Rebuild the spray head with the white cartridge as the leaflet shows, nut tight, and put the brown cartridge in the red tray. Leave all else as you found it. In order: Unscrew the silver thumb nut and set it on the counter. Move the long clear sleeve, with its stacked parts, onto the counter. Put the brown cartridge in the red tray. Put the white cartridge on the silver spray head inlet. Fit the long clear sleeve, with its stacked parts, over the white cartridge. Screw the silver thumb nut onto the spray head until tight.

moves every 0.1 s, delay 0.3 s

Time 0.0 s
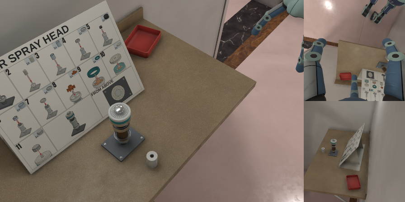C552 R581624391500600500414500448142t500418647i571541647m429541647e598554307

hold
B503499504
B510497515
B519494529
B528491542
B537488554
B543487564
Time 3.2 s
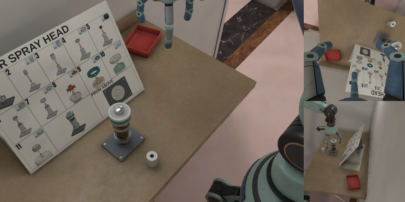C552 R508627408500600500412500453114t500434647i556532647m444532647e570554349

R486510477500554501500t500508500i490494500m510494500
R485510477499554501500t500508500i490494500m510494500
R485510477499554501500t500508500i489494500m511494500
R485510477500553500500t500509500i489494500m511494500
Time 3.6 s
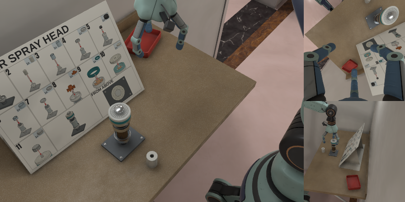C552 R502631398500600500405500531091t500442647i544525647m456525647e571554348

R485510477500552500500t500511500i490494500m510494500
R485510477500554501500t500512500i495497500m505497500
R486510477500553501500t500512500i496498500m504498500
R486510476500554501500t500509500i499499500m501499500
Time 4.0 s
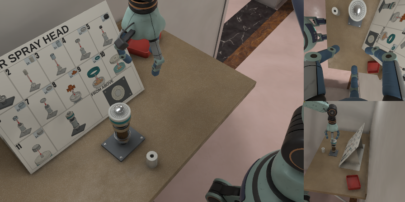C552 R495636388501600500457500590065t500452647i532518647m468518647e569554348

R485510477500554501500t500503499i494496498m506496498
R486510478499554501500t500505500i499500500m501500500
R487509480499552501500t500504499i495497498m505497498
R489508482500549501500t500503500i502501500m498501500
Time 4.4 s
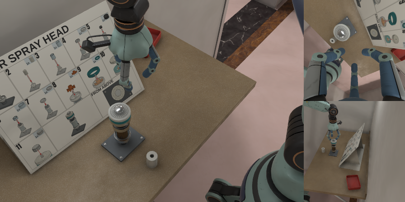C552 R489640378501600501536499593046t500466647i526515647m474515647e566555348

R491506486500544500500
R494504490500532500500i503502501m497502501
R495503492500519501500
R497502496500509501500
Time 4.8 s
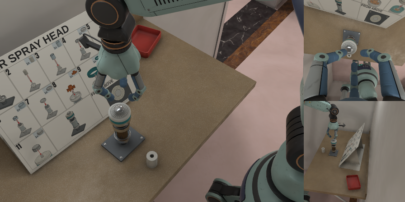C552 R483644369500600500588500547038t500470646i522513646m478513646e563556349

hold
R500500500
hold
R500501500500501500500t500503500i497499500m503499500
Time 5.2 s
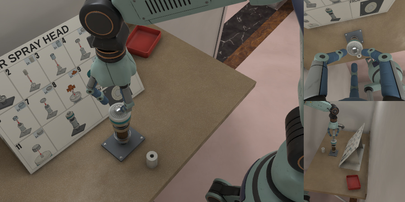C552 R480646365500600500600500507042t500471646i525514646m475514646e561556348

R500506500500505500500t500503499i496498499m504498499
R500511501499509500500t500503500i498499500m502499500
R501515501499507500500t500503499i496497498m504497498
R500518500500503500500t500503501i497498501m503498501
R500514500t500503501
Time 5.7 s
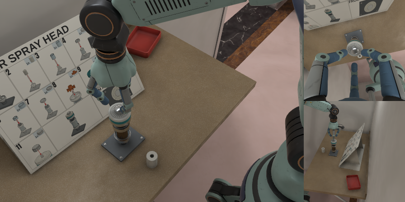C552 R480647365500600500600500503038t500473646i523514646m477514646e561556349

R500509500t500503501i498499501m502499501
Rt500505500i496498500m504498500
R500501500t500505500i495497500m505497500
Rt500505500
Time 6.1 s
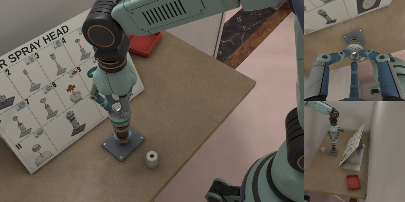C552 R480654365500600500600500497031t500476647i520511647m480511647e558557349

Rt500503500i499500500m505497500
Rt500502499i497499499m502499499
Rt500506497i491495496m507496496
R500501500t500509495i487492493m511494493
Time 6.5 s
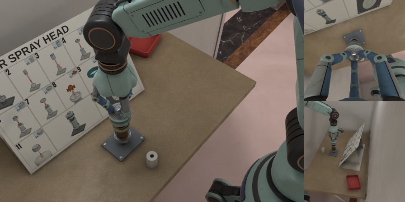C552 R480655365500600500600500497022t500481647i517510647m484509647e558557349

Rt500509496m511494494
Ri488493494m510494495
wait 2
R500500500500496500500
R500500500500491500500
R500500500500487500500
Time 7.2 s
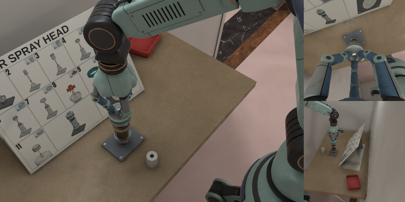C552 R480655365500600500600500497019t500482646i516509647m485508646e558557349

R500500500500485500500
R500500499500482500500
R500500499500479500500t500509496i490490494m513496494
R500500499500477500500t500510495i490488493m515497493
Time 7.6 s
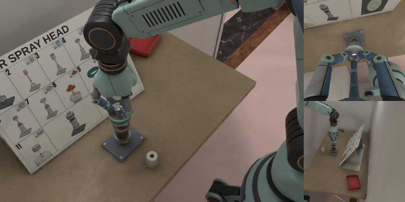C552 R480655366500600500599500512019t500482646i515510647m485507646e558557349

R500500499500475500500t500511495i489486492m517497492
R500500500500471500500t500512495i489484492
R500500500500469500500t500511495i489482491m517500493
R500500500500465500500i489482491
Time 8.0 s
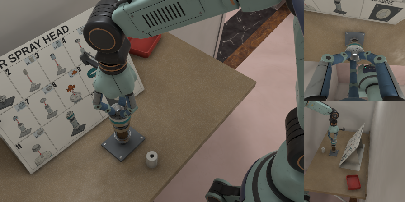C552 R480655365500600500590500543019t500483646i514513646m485505646e558557349

R499500500500461499500t500509496i492483493m515501495
R499500500500454499500t500510496i490482492m516501494
R499500500499446500500t500511495i489481491m517500493
R499500500499443500500i489481491
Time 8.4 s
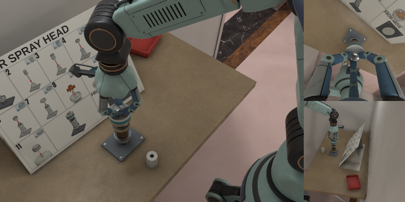C552 R481655365500600500559500581018t500483646i514512647m485505646e558557349

R498500500500441500500m517500493
R498500499500442500500i491479491m518503493
R498500498499443500500
R498500498499443500500
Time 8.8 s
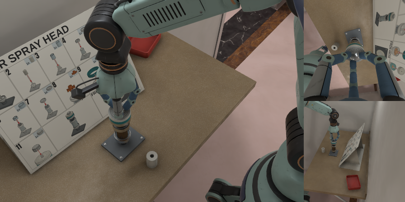C552 R481655366500600500482500598018t500483646i514513647m485505646e558557349

R498500498500443500500
R499500497500442500500
R499500496500443500500
R500501496500442499500
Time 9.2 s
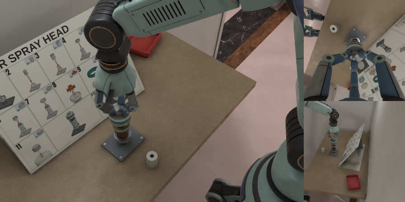C552 R481655366500600500419500559019t500483646i516511647m486507646e558557349

R500501496500443499500
R501500496499443499500
R502500497499443499500
R502501497500442500500i485484490m514498494
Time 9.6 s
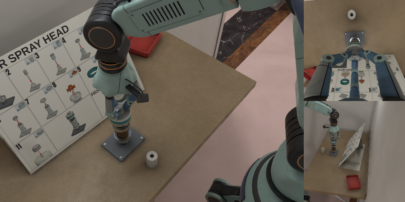C552 R480655366500600500406500465019t500483646i517509647m487509646e558557349

R502500498500442500500i484489491m512493493
R502500498500443499500
R502501499500443499500i483492491m511492493
R502500499500442500500
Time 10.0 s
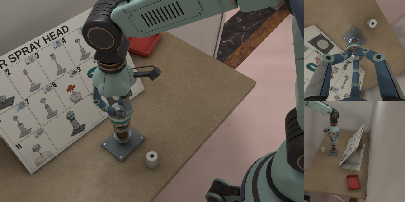C552 R480655366500600500456500410019t500482646i519504646m489512646e558557349

R502500500500442500500
R502500500500442500500
R501500500500446499500t500509496i487493494m509494495
R501500500500465499500t500503499i496497498m503498499
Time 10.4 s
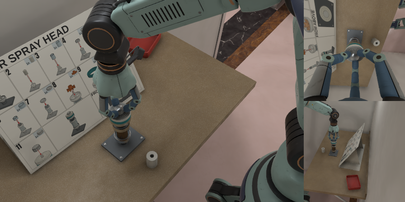C552 R480655365500600500550500413019t500482646i518506646m488510646e558557349

R501501500500483500500t500499500i501500500m499501500
R500501500500495500500t500497500i503501500m498502500
Rt500496500i504501500m497503500
hold
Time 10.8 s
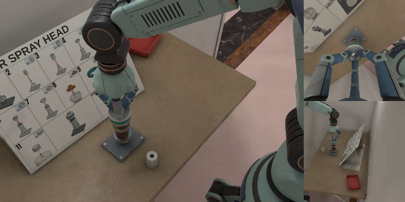C552 R480655365500600500592500462020t500481647i518507647m487510646e558557349

Rt500499500i502501500m497502500
R500500500500504500500m498501500
R500499500500524500500i501501500
R500499500500547501500i500501500
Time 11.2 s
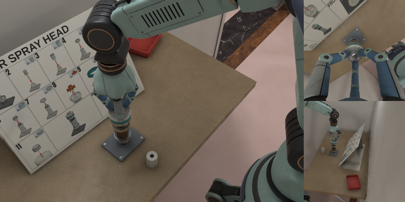C552 R480655365501600500593500464027t500478647i521508647m484512646e558557349

R500499500500557501500i499501500m499499500
R500500500500559500500i499502500
R500500500500559500500t500499500i499502500m498499500
R500500500500559500500
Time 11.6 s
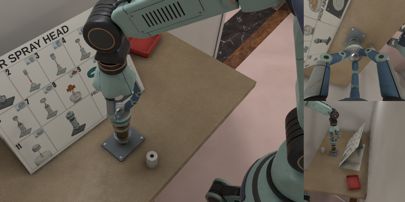C552 R480654365500600500566500425029t500478647i522509647m482513646e558557349

R500500500500559500500i499501500
R500500500500560500500
R500500500500558500500
R500500500500559500500
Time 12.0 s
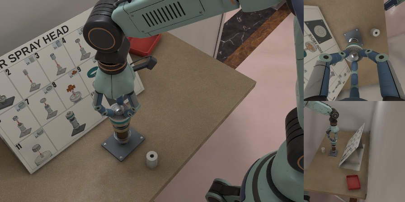C552 R480654365500600500495500400030t500477647i521511647m481512646e558557349

R500500500500558500500
R500500500500558500500
R500500500500559500500
R500500500500559500500
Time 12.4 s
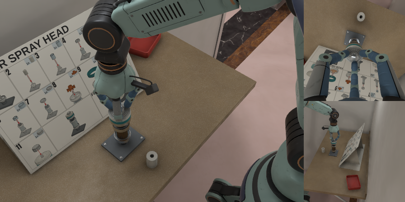C552 R480654365500600500412500452030t500477647i520511647m480512646e558557349

R500500500500559500500
R500500501500558500500
R500500501500558500500
R500500500501559501500
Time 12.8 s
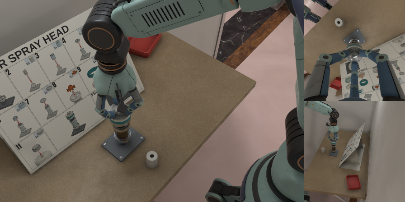C552 R480654365501600500408501538030t500477647i520511647m480512646e558557349

R500500500501558500500
R500500500500558500500
R500500500500560501500
R500500500500560501500
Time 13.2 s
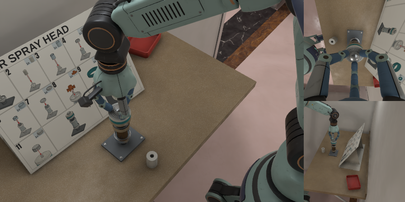C552 R480654365500600500471500596030t500477647i520511647m480512646e558557349

R500500500500559500500
R500500500500559500500
R500500500500559500500
R500501500500557500500t500505500i495497500m504497500
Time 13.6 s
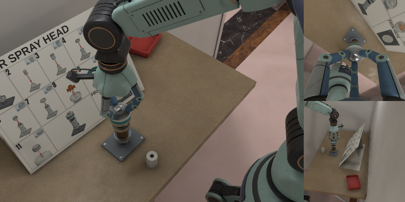C552 R480654365500600500557500582030t500477647i520511647m480512646e558557349

R500501500501541500500
R500500500501525500500t500505500i495497500
R500500499500508500500t500505500i499500500m504498500
R500500499500492500500t500502499i496499498m502499499
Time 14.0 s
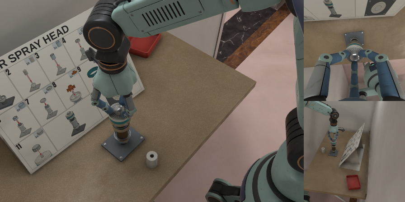C552 R480655365500600500599500513026t500479647i518510647m482511646e558557349

R500500500500470500500t500506497i489495495m507495496
R501500500500450500500t500510495i484492492m512493493
R501500500500443500500t500509496i487492494m511495495
R500500499500442499500t500510495i487491493m512495494
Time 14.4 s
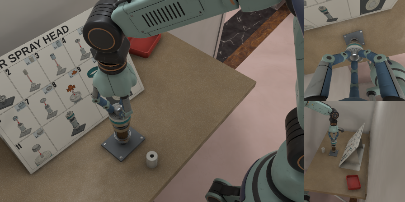C552 R480655365500600500599500511021t500482647i517510647m484509647e558557349

R500500499500441499500t500511495i486490492m514495493
R500500499499441500500i485489491m514494493
R500499500499440500500
R500499500500441500500i486488491
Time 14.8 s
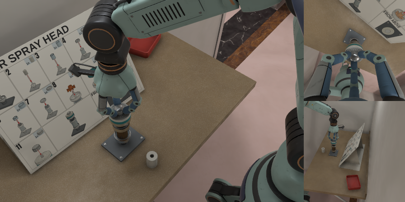C552 R480655366500600500557499582019t500483646i515510647m484508646e558557349

R500500499500441500500
R500500499500441500500
R500500500500441499500m515494492
R500500499500441499500
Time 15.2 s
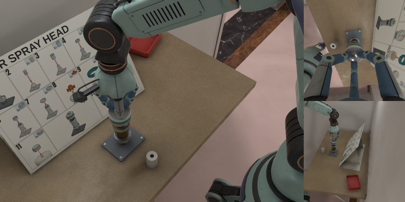C552 R480655366500600500471500596019t500483646i515510646m484508646e558557349

R500500499500441500500
R500500499499440500500
R500500499500442499500
R500500499500441499500
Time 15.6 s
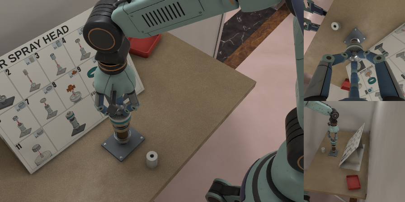C552 R480655366500600500407500537019t500483646i515509646m484508646e558557349

R500500499500442500500
R500500499500441500500
R500500499500441500500i487489492m515495493
R500500499500441499500
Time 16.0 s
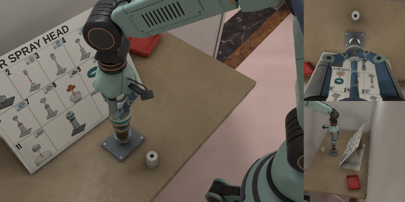C552 R480655366500600500413500451019t500483646i515509646m484508646e558557349

R500500499500442499500
R500500499499441500500
R501500499499440500500
R501500499500441500500
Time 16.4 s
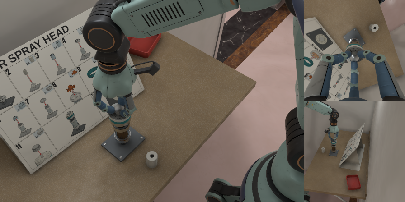C552 R480655366500600500483500401019t500482646i515508646m485508646e558557349

R500500499500441500500
R500500500500445500500t500509496i490492494m511497495
R500500500500462500500t500503499i496497499m503499499
R500500500500482500500t500499500i500501500m499500500
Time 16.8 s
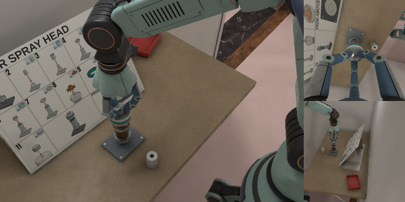C552 R480655365500600500567500425019t500482646i516508646m485508645e558557349

Rt500496500i502501500m497501500
R500501500500499500500t500496500i502501499m497502500
hold
R500500500m499501500
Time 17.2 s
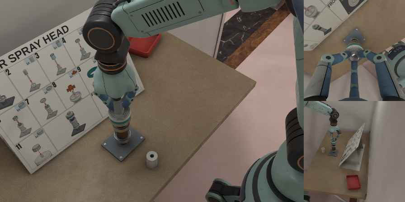C552 R480654365500600500593500464022t500481647i517509647m484509646e558557349

R500500500500504500500i501501500m499500500
R500499500500525500500m499501501
R500499500500547500500
R500500500500557500500i501501501m499501501
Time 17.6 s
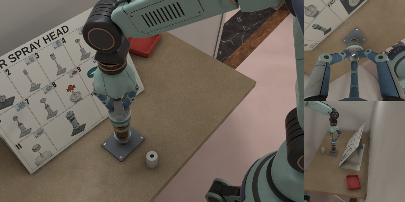C552 R480655365500600500593500463027t500477647i519510646m482510646e558557349

R500500500500560500500i501501500
R500500500500558500500m499500500
R500500500500559500500
R500500500501558500500
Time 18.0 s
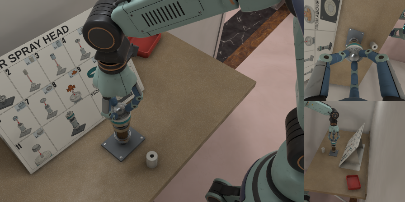C552 R480655365500600500548500412029t500477647i520511647m481511647e558557349

R500500500501559500500
R500500500500559500500
R500500500500558500500
R500500500500559500500
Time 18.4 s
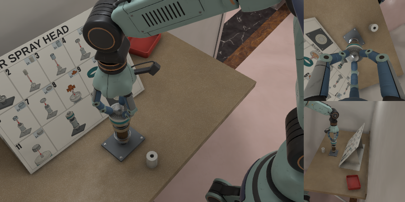C552 R480654365500600500462500408030t500477647i520511646m480511647e558557349

R500500500500558501500
R500500500500559501500
R500500500500559500500
R500500500500558500500
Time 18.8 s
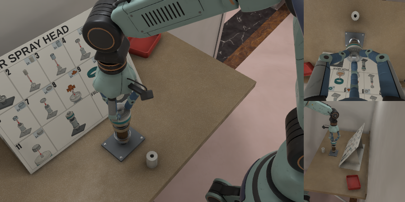C552 R480654365500600500404500472030t500477647i520511646m480511647e558557349

R500500500500560500500
R500500500500558500500
R500500500500560500500
R500500500500560501500
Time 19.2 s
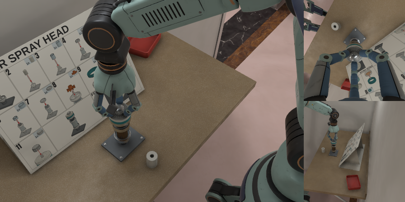C552 R480654365500600500418500557030t500477647i520511646m480511647e558557349

R500500500500559501500
R500500500500560500500
R500500500500559500500
R500500500500560500500
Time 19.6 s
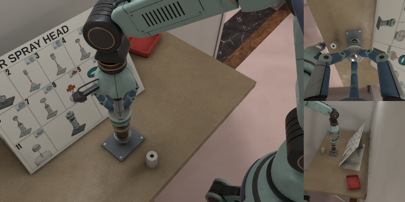C552 R480654365500600500493500600030t500477647i520511646m480511647e558557349

R500500500500559500500
R500500500501558500500
R500501500501557500500t500505500i496498500m505498500
R500501500500542500500
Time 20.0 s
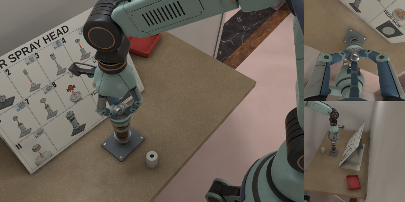C552 R480654365500600499573500568030t500477647i520511646m480511647e558557349

R500500500500524500500t500505500m505497500
R500500500500507500500t500501500i496498500m505497500
R500500500500492500500t500503499i497499499m503498499
R500500500500470500500t500507497i491496496m508495496
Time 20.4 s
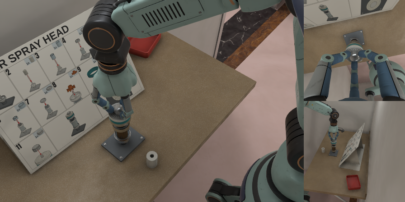C552 R480655365500600500600500503023t500481647i518510647m484510647e558557349

R500500500500450500500t500512494i486493492m513493492
R500500500500442500500t500513494i486490492m516492491
R500500500500441500500m515493491
R500499500500441500500t500511495
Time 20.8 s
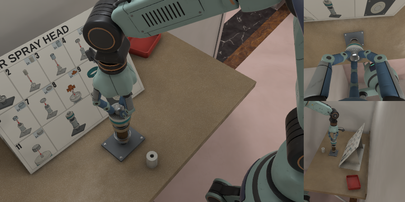C552 R480655365500600500598500520021t500482647i516510647m485508647e558557349

R500499500500441500500
R500500500500441500500m515493492
R500500500500440499500
R500499500500442499500
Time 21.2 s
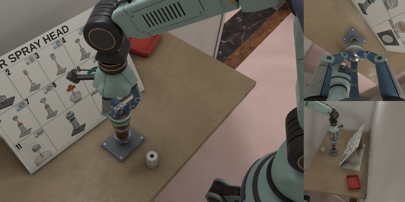C552 R480655365500600500537500593019t500483646i516510646m485508646e558557349

R499500499499442500500
R499500499499440500500i488489493m516493492
R500500499500440500500
R500500499500441500500
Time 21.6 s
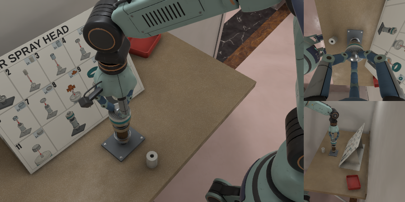C552 R481655366500600500451500587019t500483646i515510646m485508646e558557349

R500500499500441499500
R500500499500441499500
R500500498500442500500
R500500498499440500500i489489493m517494491
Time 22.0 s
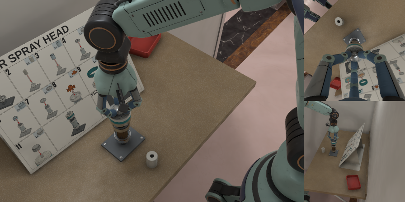C552 R481655366500600500401500515019t500483646i515510646m485508646e558557349

R500500499500441499500
R500500499500441499500
R501500498500441500500
R501500499500442500500
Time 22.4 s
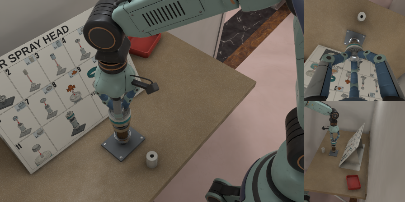C552 R480655366500600500426500432019t500483646i515509646m485508646e558557349

R501500499500442500500
R501500499500440499500
R501500499500440499500i488491493m515494493
R501500499499441500500
